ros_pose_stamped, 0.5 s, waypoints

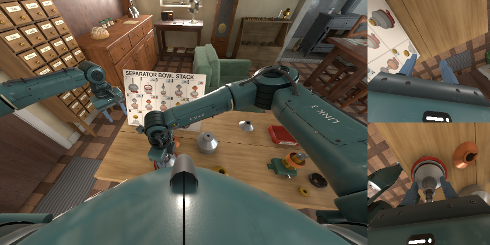R 316 75 101, 0 0 -100, 96 -28 0, 56. L 498 308 152, 0 0 -100, -68 73 0, 59. Base. Head 0 50. Camera 106 0 568, 64 0 -77, 0 -100 0
right_pose: {position: {x: 0.3157, y: 0.0748, z: 0.1006}, orientation: {x: 0.800, y: 0.601, z: 0.001, w: 0.001}}
right_gripper: {position: 0.0558}
left_pose: {position: {x: 0.4979, y: 0.3078, z: 0.1520}, orientation: {x: -0.366, y: 0.931, z: 0.001, w: 0.001}}
left_gripper: {position: 0.0589}
base: {forward: 0.0000, left: 0.0000, turn_left: 0.000}
head: {pan: 0.001, tilt: 0.874}

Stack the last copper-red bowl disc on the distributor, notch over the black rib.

right_pose: {position: {x: 0.3166, y: 0.0738, z: 0.1254}, orientation: {x: 0.794, y: 0.608, z: 0.000, w: 0.001}}
left_pose: {position: {x: 0.4981, y: 0.3075, z: 0.1520}, orientation: {x: -0.366, y: 0.931, z: 0.001, w: 0.001}}
base: {forward: -0.0002, left: -0.0002, turn_left: 0.000}
